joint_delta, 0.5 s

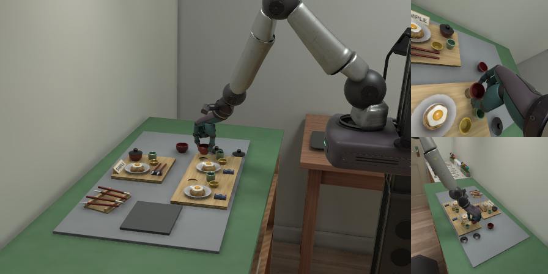R joints -10 48 -25 110 -5 -8 35, 553 -122 67, 0 0 -100, 84 -54 0, 25, tips 15 19 124, 15 74 125, 6 45 63, -10 42 57, -22 41 51. Torso joints 775. Base. Camera 211 1467 689, 20 -92 -34, -98 -22 3

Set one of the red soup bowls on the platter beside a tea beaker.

R487515497499508488502484t500509499i501492499m500500499r500500500l500501499 B500500500
